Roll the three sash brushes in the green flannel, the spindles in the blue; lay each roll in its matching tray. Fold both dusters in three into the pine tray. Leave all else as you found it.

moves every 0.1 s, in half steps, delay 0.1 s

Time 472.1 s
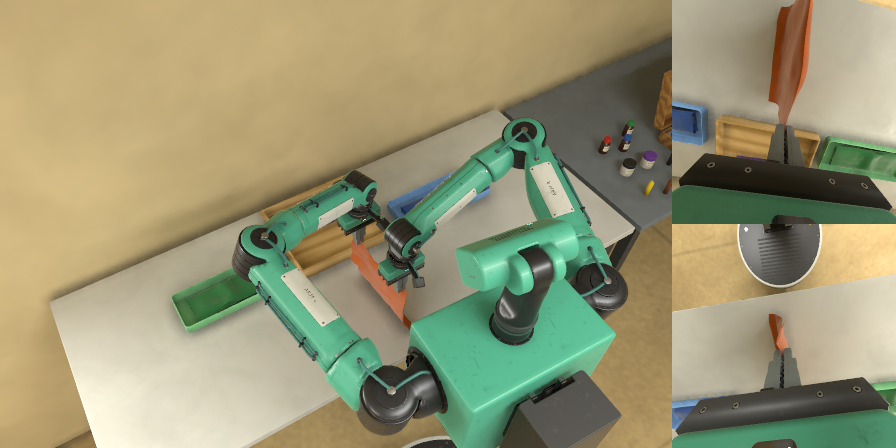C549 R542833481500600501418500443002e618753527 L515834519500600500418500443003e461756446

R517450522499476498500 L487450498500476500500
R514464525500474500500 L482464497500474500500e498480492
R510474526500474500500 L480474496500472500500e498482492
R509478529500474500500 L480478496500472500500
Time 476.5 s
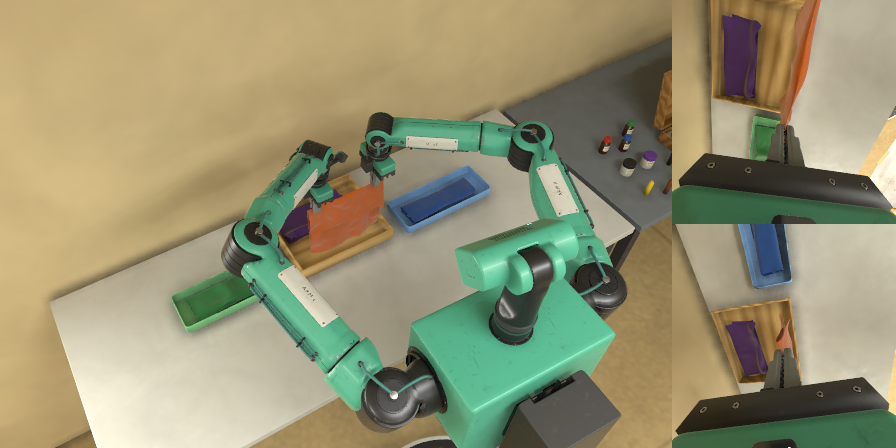C549 R526820556495600508551509415002e619760529 L486821533496600507552509415003e459747441

hold
hold
hold
hold
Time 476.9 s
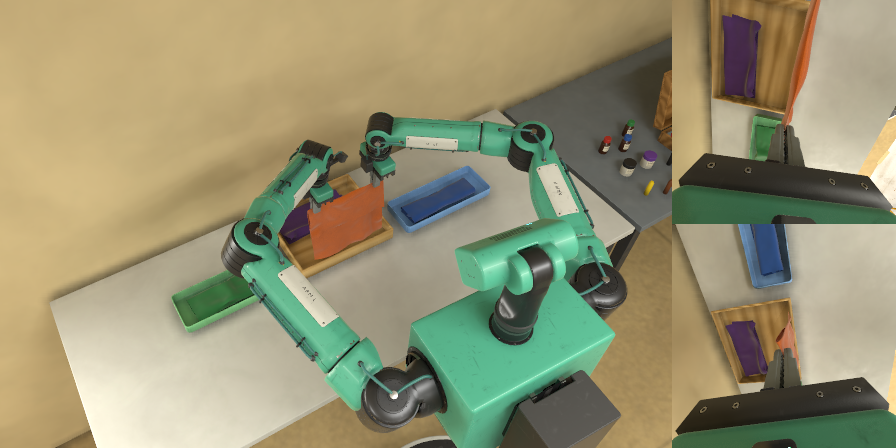C549 R526820557495600508551509414002e619760529 L486821533496600507552509415003e459747441

hold
hold
hold
hold
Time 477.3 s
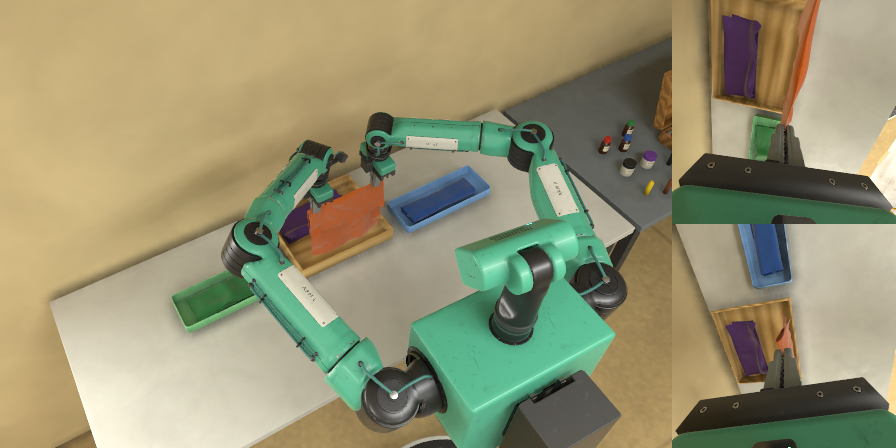C549 R526820557495600508551509414002e619760529 L486821533496600507552509415003e459747441

hold
hold
hold
hold
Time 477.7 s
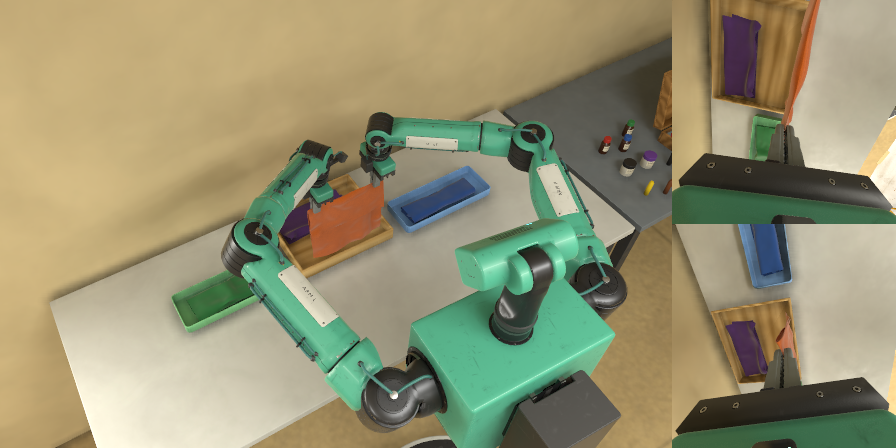C549 R526820557495600508551509414002e619760529 L486821533496600507552509415003e459747441

hold
hold
hold
hold
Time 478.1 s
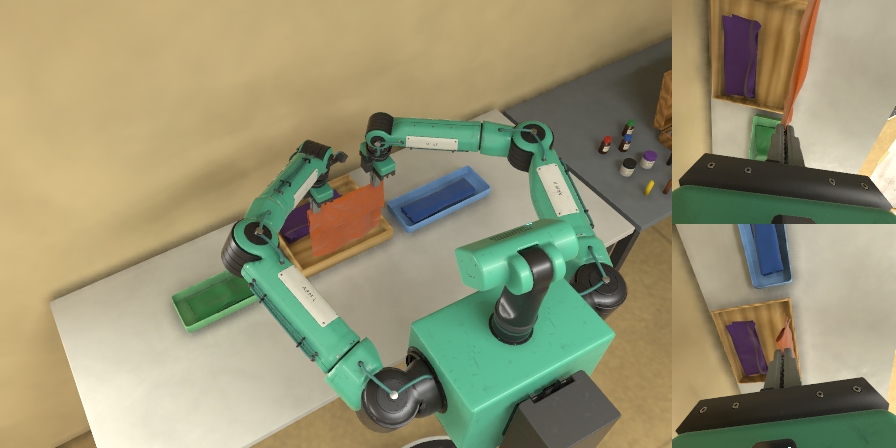C549 R526820557495600508551509414002e619760529 L486821533496600507552509415003e459747441

hold
R499506498 L499504498
R498514499 L499512498
R495524497 L498522499e505512509
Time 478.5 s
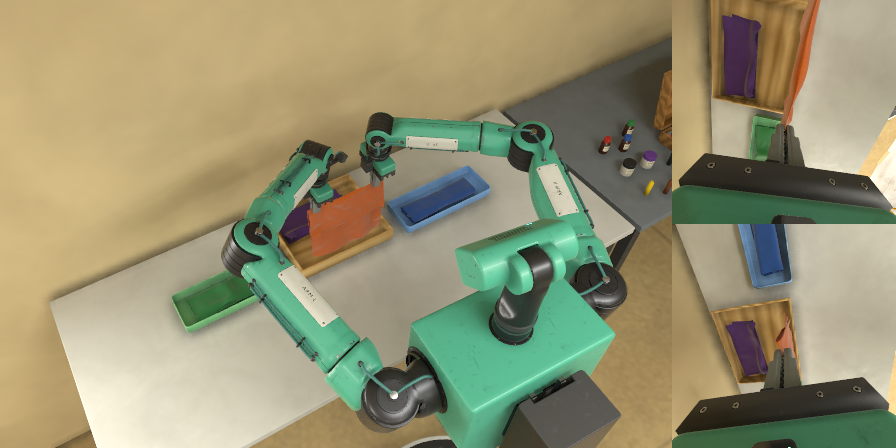C549 R526821557495600508551509414002e619761529 L485822533496600507552508415003e459748441

R493530498 L496526499
R496532499 L497530497501502502500
R496532499 L497532497
R496534499 L498532499502500501500
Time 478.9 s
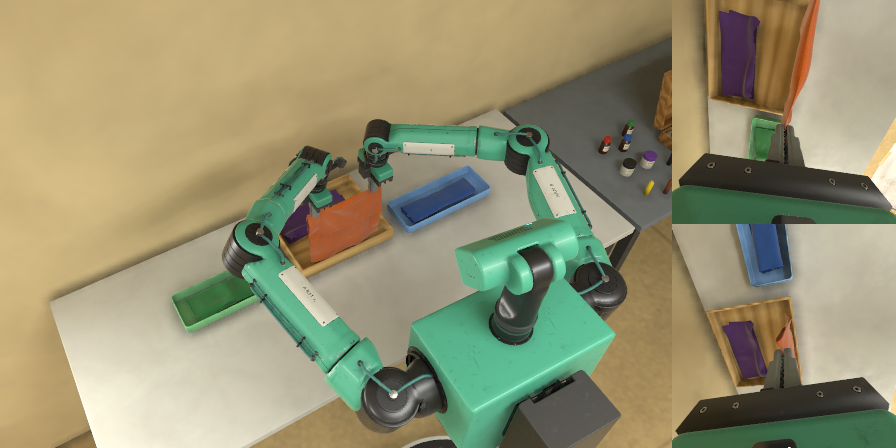C549 R525828557496600508551509414002e617765529 L485829533495600507551509414003e459750442

R496532501502498501500 L497532503504500501500
R495528510505498503500 L493528511505500503500
R489524518507500504500 L489524518507500504500e511516515
R486520523508500506500e482510497 L486518523508500506500
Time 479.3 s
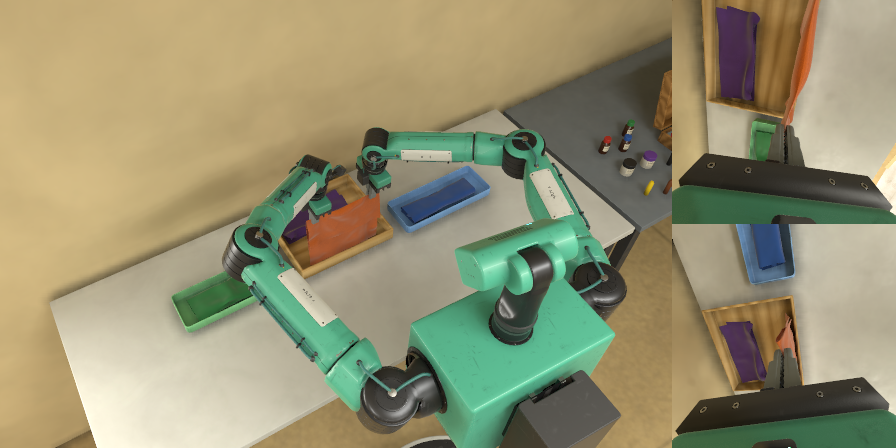C549 R523834559494599510551512415002e616768529 L483835535494599510551512415003e459754443

R485516526508500506500 L483516526508500506500
R485516526510500505500 L484518524508500506500
R484520524510500505500 L484520524510500505500
R484520524510500505500 L484520524510500505500
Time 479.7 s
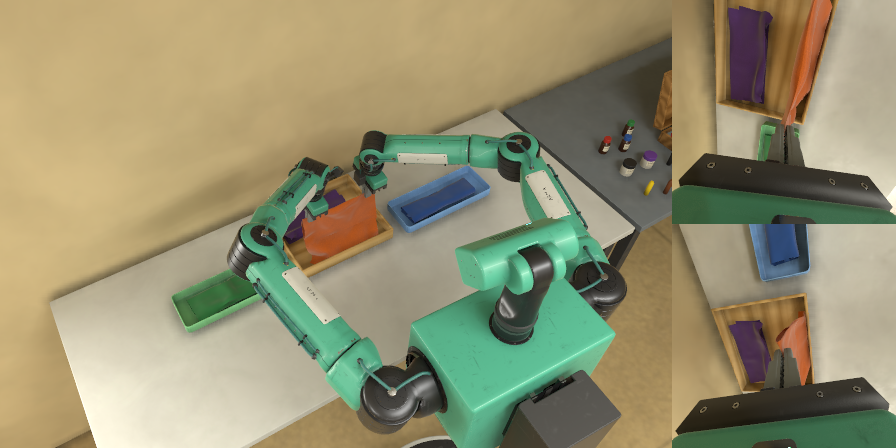C549 R519839565490598517551519416002e613770529 L479840541490598517550520416003e461756446

R487518525508500506500 L486518523510498505500
R489514520507500504500 L489514520507500504500
R493508512506500505500 L491510513505500503500
R497502503
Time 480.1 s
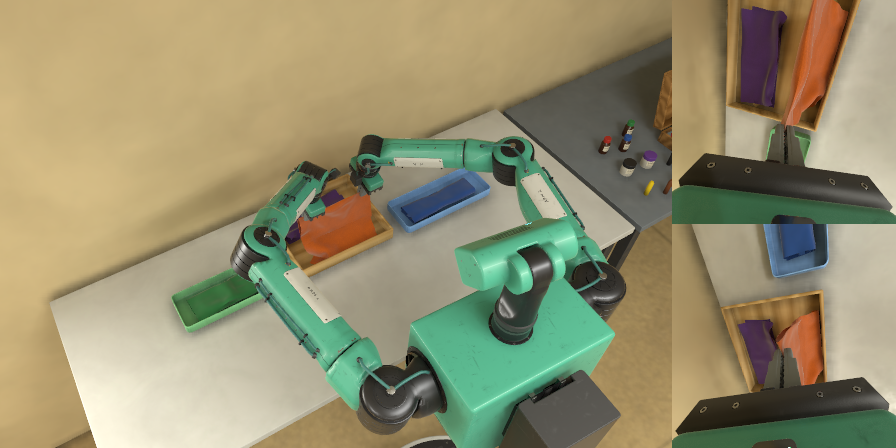C549 R516843570487597522550525417002e611772528 L476844546487597521550525417003e462759447

L500498500502500501500
R501498498
R501498498
hold
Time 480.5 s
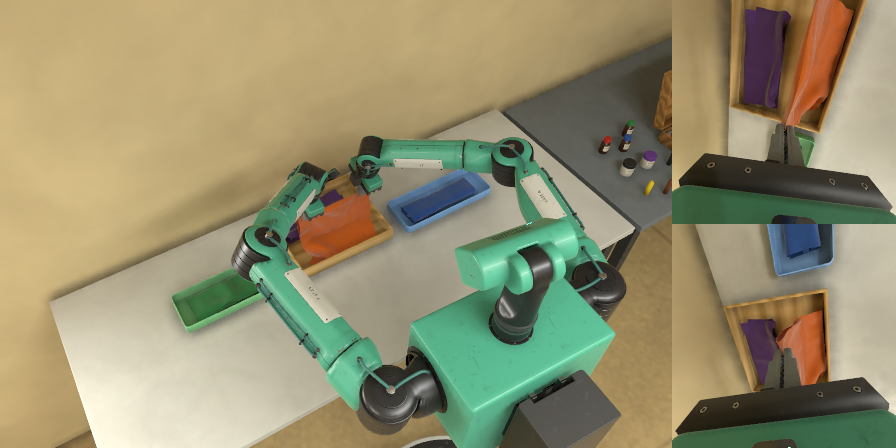C549 R516843570487597522549526417002e611773528 L476844546487597522549526417003e462759447

hold
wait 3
R496498507504500501500 L497496505502500501500
R490500516509498503500 L492494515507500504500
R487502521510498505500 L487494521508500506500
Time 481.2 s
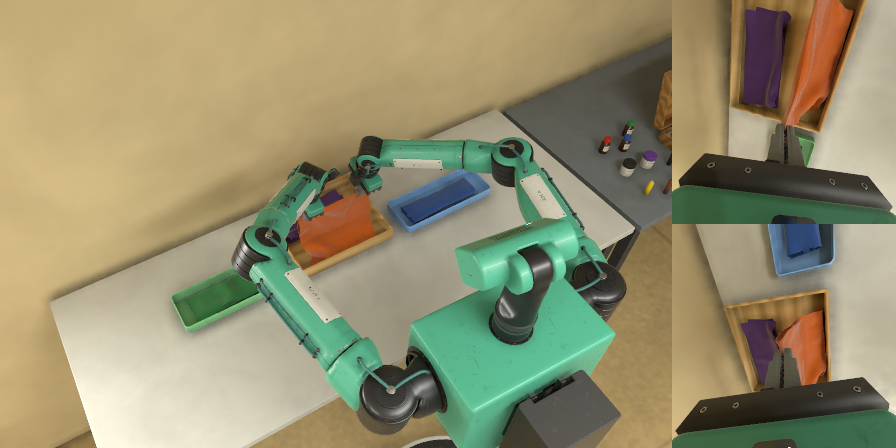C549 R516843571486596524549527417002e610773528 L476844547486596523549527417003e462760448

R489502520508500506500 L487494521507500504500
R495498512505500503500 L495494512505500503500
hold
hold
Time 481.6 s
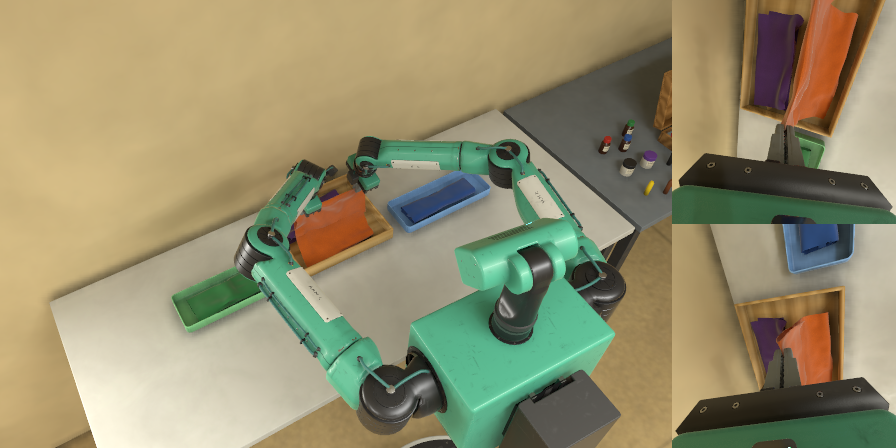C549 R514844575484595528549532419002e609773528 L474843551484595527548532419003e463760449

hold
R501498498
hold
hold
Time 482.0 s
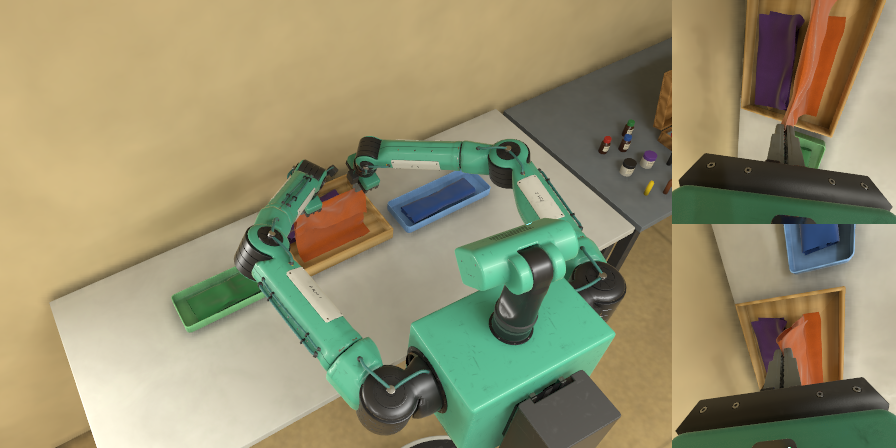C549 R514844575484595528549532419002e609773528 L474843551483595528548532419003e463760449

hold
hold
hold
hold
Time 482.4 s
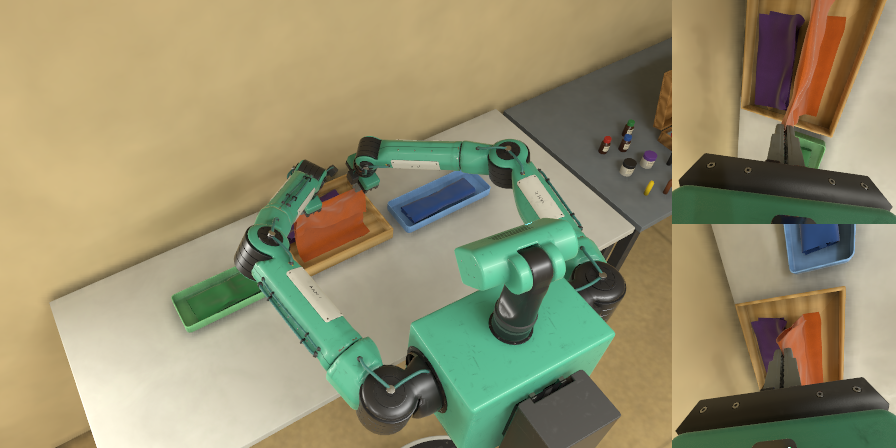C549 R514844575484595528549532419002e609773528 L474843551483595528548532419003e463760449

hold
hold
R505498494 L502498493
R507498489 L505498490e503502503
R510496484498500499500 L508498485499498498500e503498503
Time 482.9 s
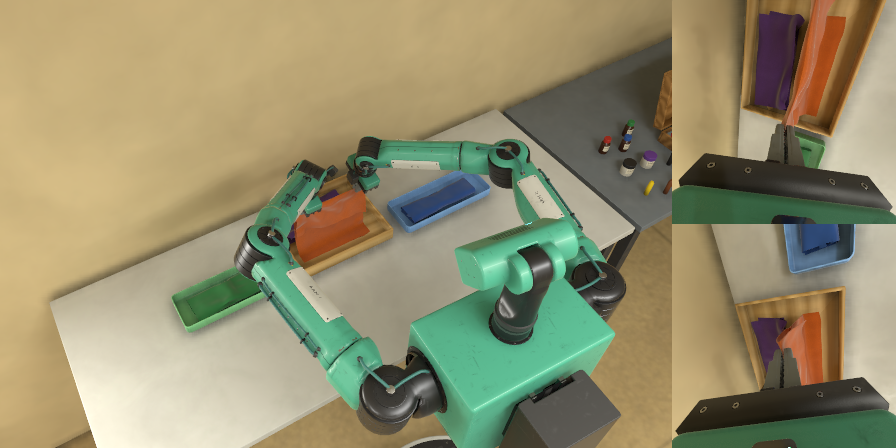C549 R514844574484595528549532419002e610773528 L474843550483595527548532419003e463760448

R511494480 L511496482497498497500
R513494479496500499500 L513496479497500497500
R513498479495502497500 L513498479
R513498479 L513498479498500499500
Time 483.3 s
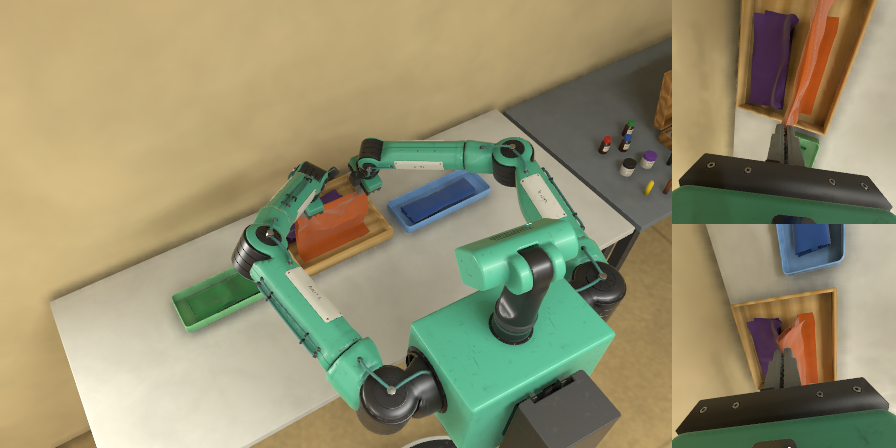C549 R516843570485596525549529418002e612772528 L476843546485595526549530418003e461758447

R513496479498500499500 L510498478495500497500
R513494479498500499500 L510498478
R513494479497500497500 L513496479498500499500
R510496478497500497500 L513496481498500499500
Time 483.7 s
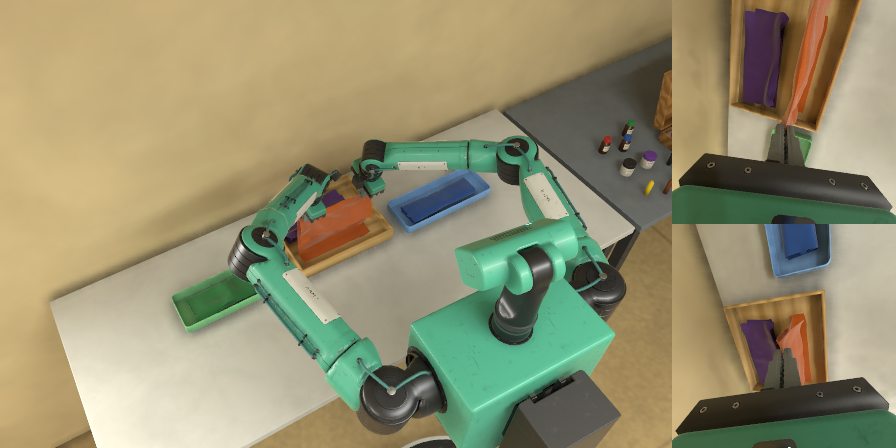C549 R518843567486596524549527417002e615771529 L478843543486596524550527418003e460757445

R511496480496500499500 L511496482497500497500
R510496484496500499500 L509498483
R509496489 L507498488498500499500
L504498493
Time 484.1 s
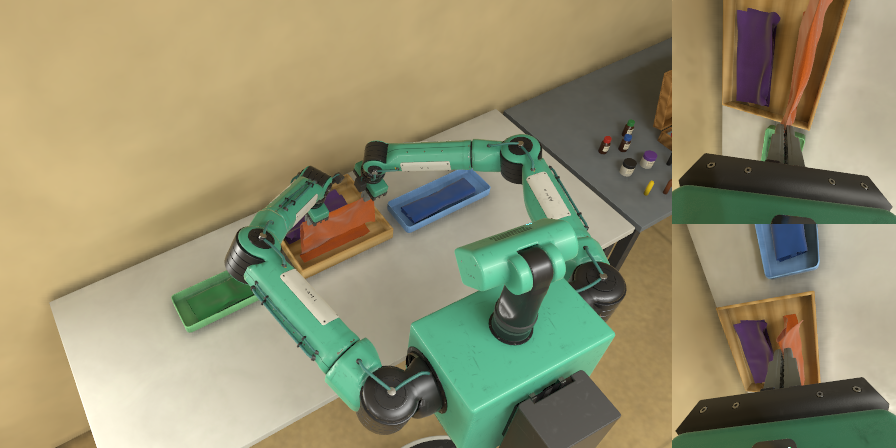C549 R520842564487597521550524417002e617771529 L480843540488597522550525417003e459756444

hold
hold
R501498496
hold
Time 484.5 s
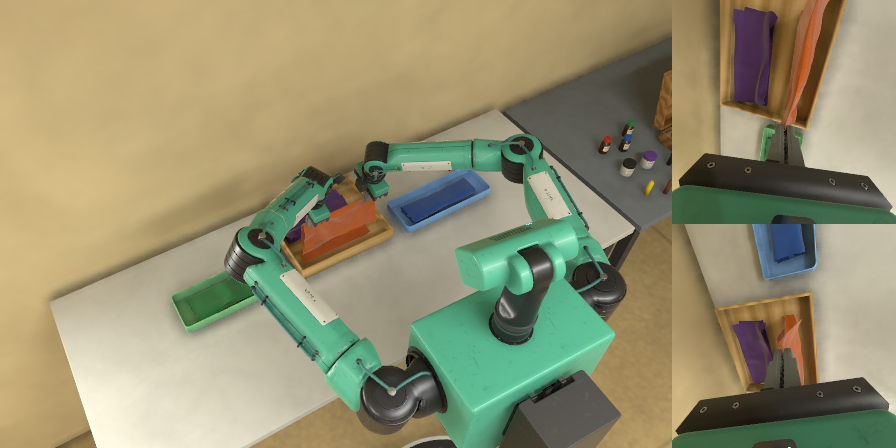C549 R521842563487597521550524417002e617771529 L480843539488597521550524417003e459756444

hold
hold
hold
hold
hold
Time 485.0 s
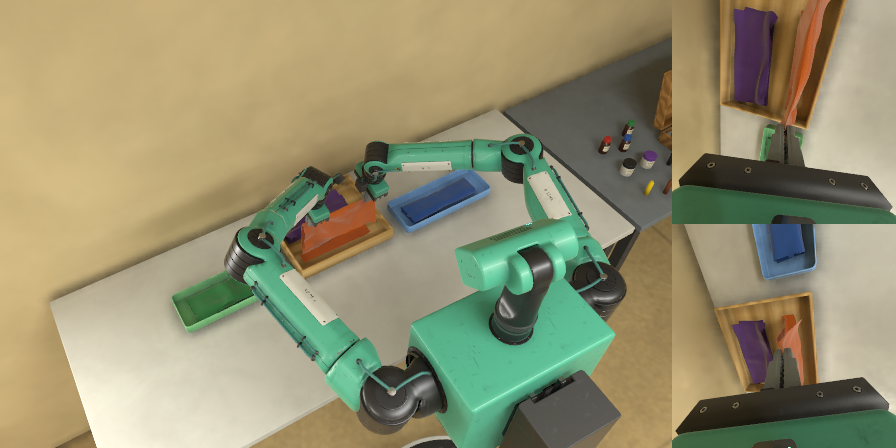C549 R521842563487597521550524417002e617771529 L480843539488597521550524417003e459756444

hold
R503492495499500498500 L503490495e506496505
R503484495498500499500 L504484493498500499500
R504476493495500497500 L506474492495500497500
R505472490495500497500 L505470490493498498500
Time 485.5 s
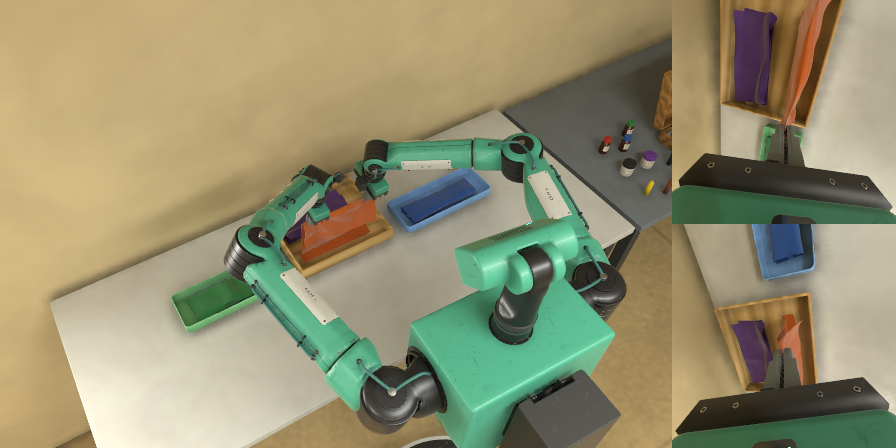C549 R521840563489598519550522416002e617770529 L481840538489598519550522416003e459754444

R507470488494500495500 L507466489493500498500
R509470487494500495500 L509468487495500497500
R511472482494500495500 L509472481495500497500
R513476475495500497500 L513478475494500495500
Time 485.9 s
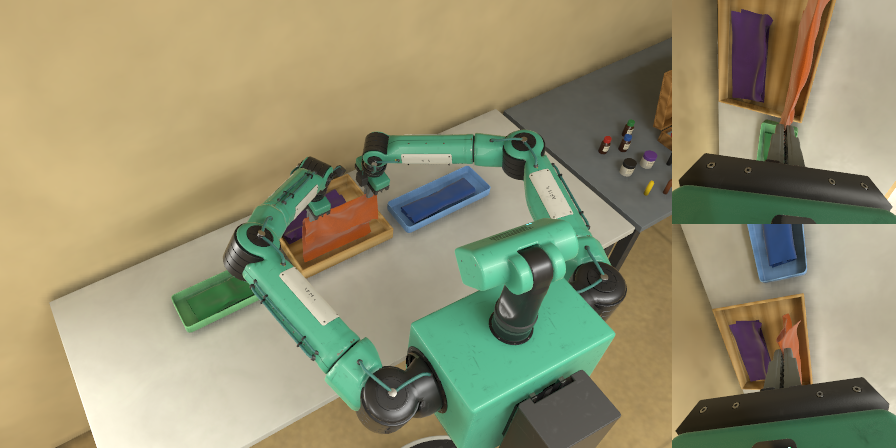C549 R522834560492599515551517415002e617767529 L482834536491598515551518416003e459752442

R515480473495500497500 L517480474494500495500e501488498
R515482474495500497500 L517480474495500497500
R514484479495500497500 L514484479496500499500
R510488484 L509490483498500499500
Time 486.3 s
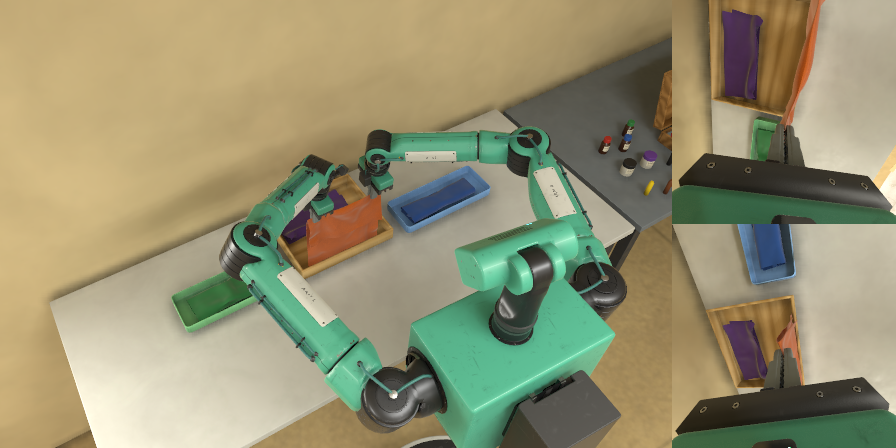C549 R525830555493599512551513415002e620765530 L485830531493599512551514415003e458748440

R505494490498500499500
L501496496
hold
R501498498
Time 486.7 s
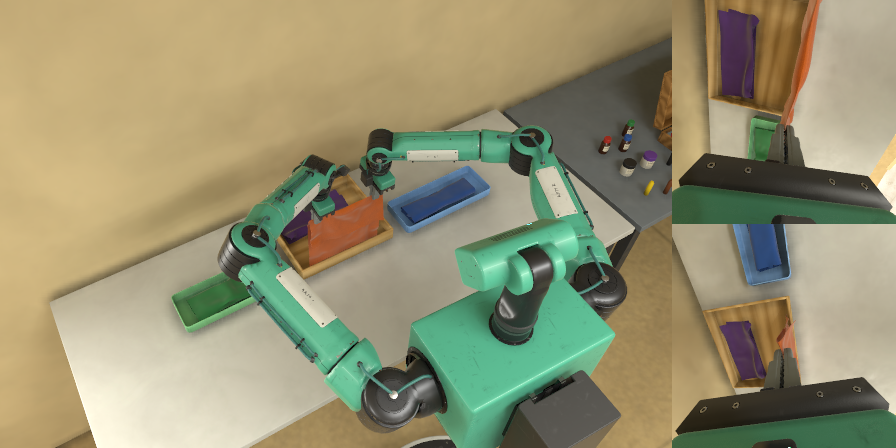C549 R526830554494599511551512415002e620764530 L486830530493599511551513415003e458748440

hold
hold
hold
R501498496
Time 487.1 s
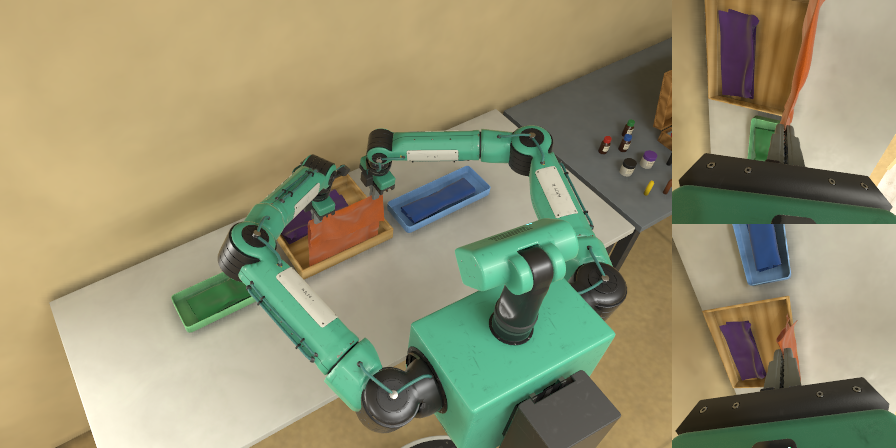C549 R526830554494599511551512415002e620764530 L486830530493599511551513415003e457748440

hold
hold
hold
hold
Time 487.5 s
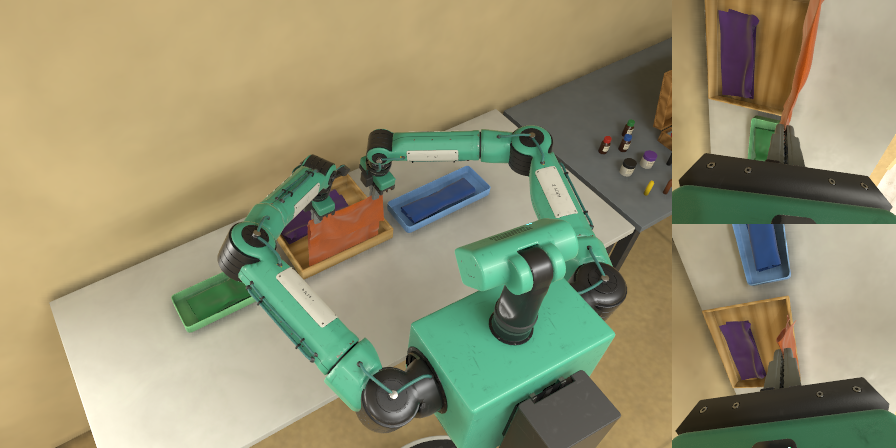C549 R526830554494599511551512415002e620764530 L486830530493599511551513415003e457748440

hold
hold
hold
hold
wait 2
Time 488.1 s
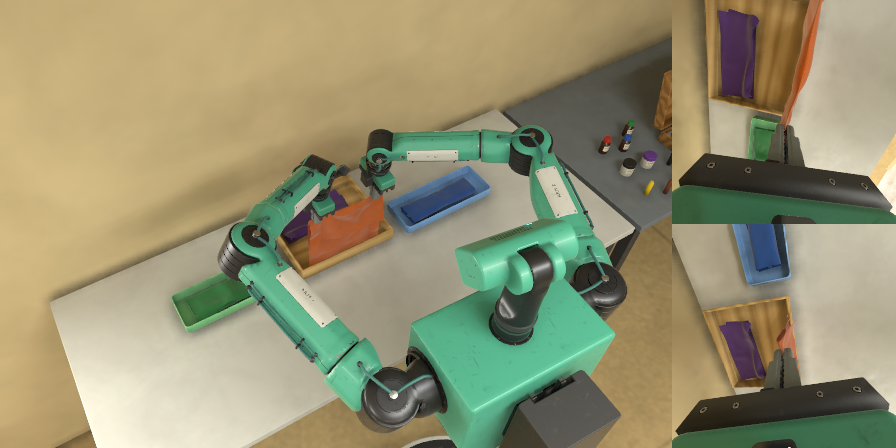C549 R526830554494599511551512415002e620764530 L486830530493599511551513415003e457748440

hold
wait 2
R500500500 L500502500
R499504504 L499506502
R497510509502500501500 L495512506
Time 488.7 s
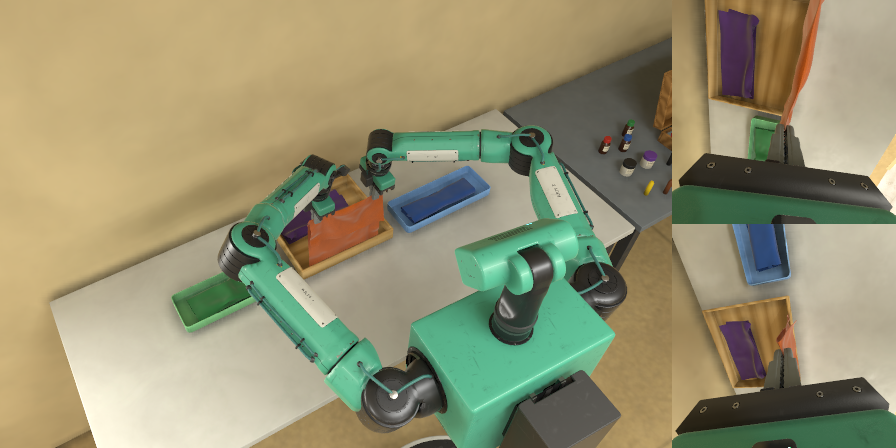C549 R526830554494599511551512415002e620765530 L486830530493599511551513415003e458749440

R495514512 L494514508
R493514512503500503500 L493514512502500501500
R492510515505500503500 L492512515505500503500
R491508517505500503500 L490510516505500503500
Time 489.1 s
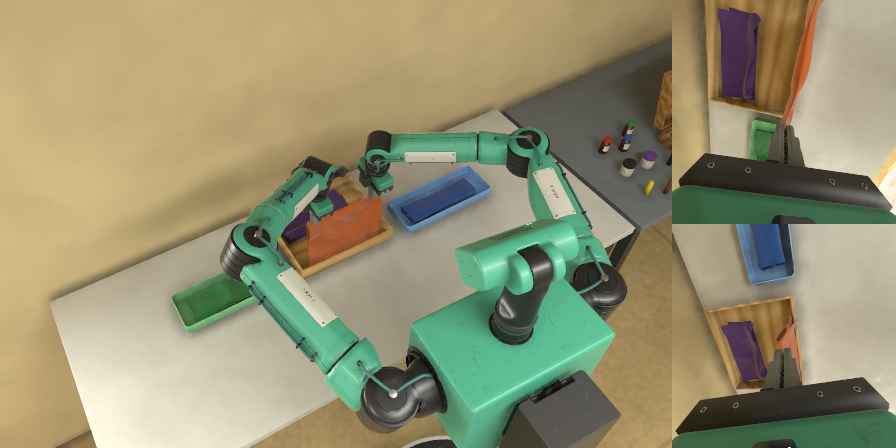C549 R524833558492599513551515415002e619767530 L484834534492599513551515415003e458751442

R490508516505500503500 L490508516505500503500
R490508516505500503500 L490508516505500503500
R490508516505500503500 L490510516505500503500
R490510516505500503500 L490512516503500503500
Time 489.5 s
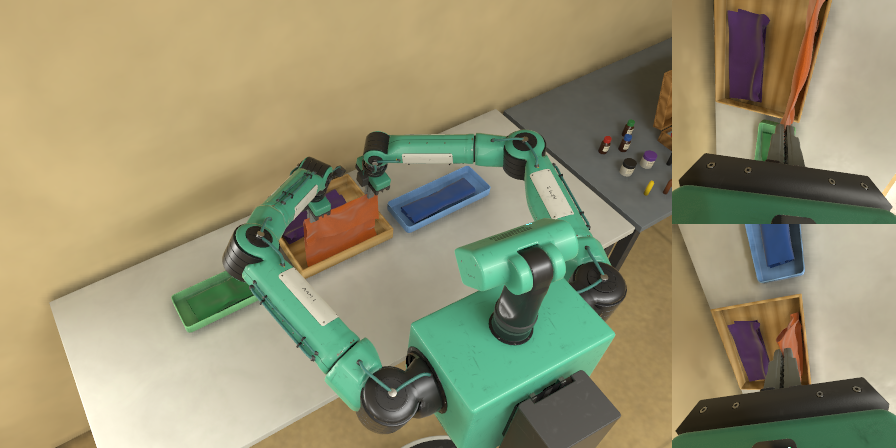C549 R522835561491598516550518415002e616768529 L482836537491598515551518416003e459754443

R490512516505500503500 L490512516505500503500
R492512515505500503500 L491510513505500503500e510510512
R493512512505500503500 L491512513505500503500
R493514512506500505500 L491512513506498505500
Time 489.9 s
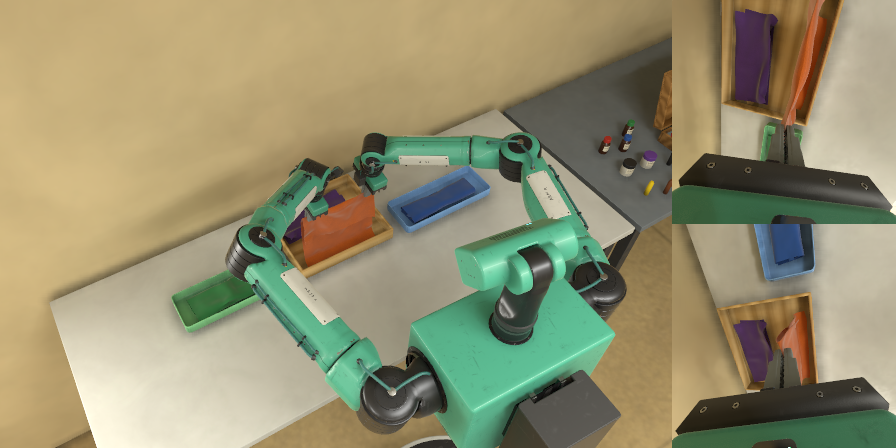C549 R520838565489598519550522416002e614770529 L480839541489598518550521416003e460755445

R493516512506500505500 L493516511506498505500
R493516511505500503500 L495516510505500503500
R493514511505498503500 L493516511505502503500
R493516511505498503500 L493516511505500503500
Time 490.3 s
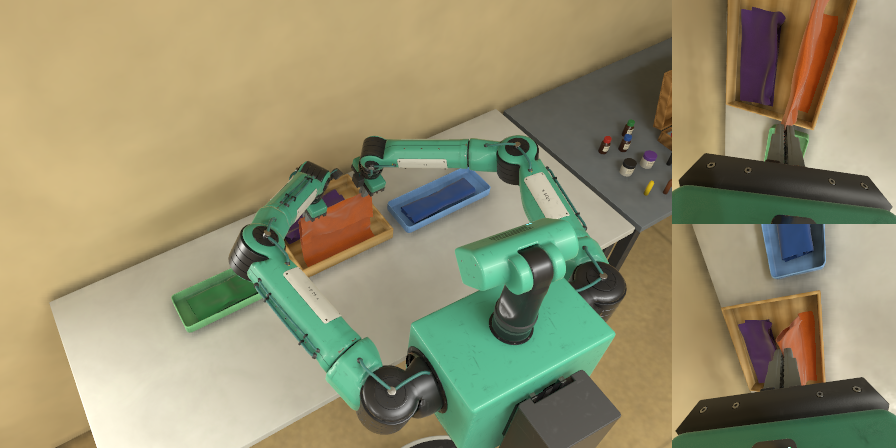C549 R518842568487596523550526417002e613772529 L478843544487597522550526417003e461758446

R495516510505500503500 L492516509505500503500
R496512507 L496512507
R497506505502500501500 L497508505502500501500
R499502502
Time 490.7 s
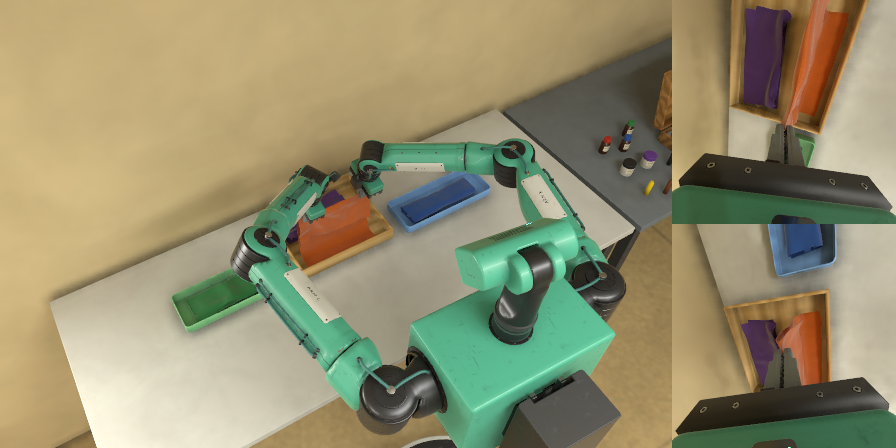C549 R516846570485596525549529418002e612774528 L476846546485596524549528418003e462760447

hold
hold
hold
hold
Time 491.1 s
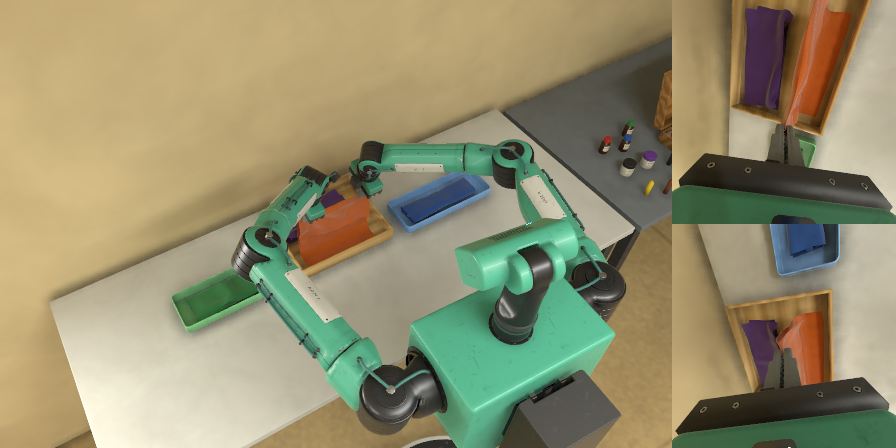C549 R516846571485596525549529418002e612774528 L476846546485596525549529418003e462760447

hold
hold
hold
hold
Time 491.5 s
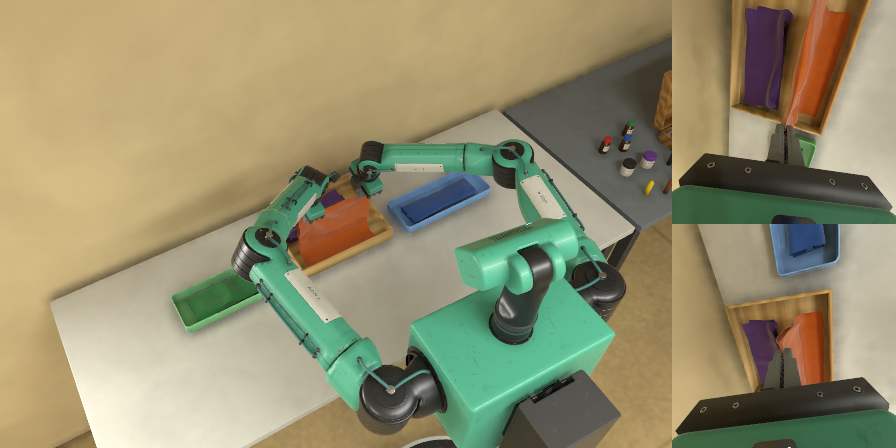C549 R516846571485596525549529418002e612774528 L476846546485596524549529418003e462760447

R498502501502500501500 L497504503502500501500
R494510508505500503500 L495512510505500503500
R490520516508500506500 L490522516508500506500
R487526521511500507500 L487526521511500507500e515520516
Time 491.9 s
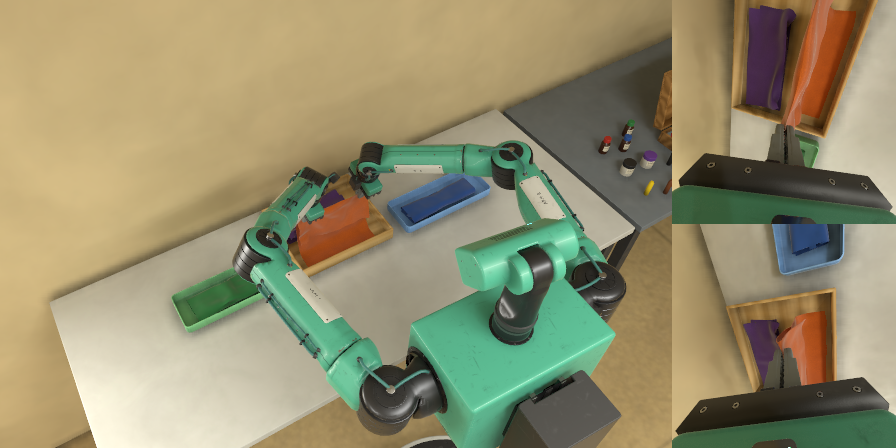C549 R515848573483595528548533419002e611776528 L475849548483595527549532419003e462762448

R487528521510500505500 L486528523511500507500e518522518
R486526521510500505500 L486528523512500507500
R487528521511500507500 L487530521510500505500
R487530521510500505500 L487530521510500505500
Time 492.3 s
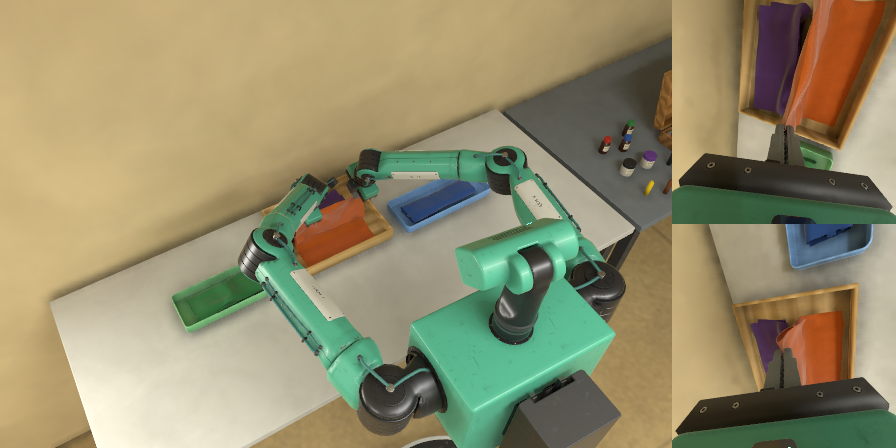C549 R512856578479591535546541422002e608780527 L471856554479591535547541422003e465766451

R487530521510500505500 L490530522510500505500
R489530518510500505500 L489532518510500505500
R497530509510498505500 L494530508510500505500
R505528494508498506500e502512499 L503528495510500505500e496532501
